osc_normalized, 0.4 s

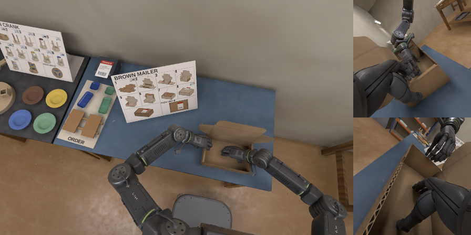R 437 -26 13, 1 2 -100, 24 97 2, 81, tips 14 -7 102, 18 89 104, 4 90 105, -11 90 102, -24 88 86. L 441 138 87, 1 -25 -97, -4 97 -25, 39, tips 12 -13 105, 18 -65 106, 4 -65 105, -11 -66 102, -23 -68 91. Base. Camera 191 230 1098, 35 7 -93, 21 -98 1

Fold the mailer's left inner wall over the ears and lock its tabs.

[0.000, 0.000, 0.000, 0.000, 0.000, 0.000, -1.00, -0.008, -0.001, -0.006, 0.000, 0.000, 0.000, 0.000, 0.000, 0.000, 0.000, 0.000, 0.000, 0.000, 0.000, 0.000, -0.002, 0.010, -0.084, 0.000, 0.000, 0.000, 0.03, 0.000, 0.000, 0.000, 0.000, 0.000, 0.000, 0.000, 0.000, 0.000, 0.000, 0.000, 0.000, 0.000, 0.000, 0.000, 0.000, 0.000, 0.000]
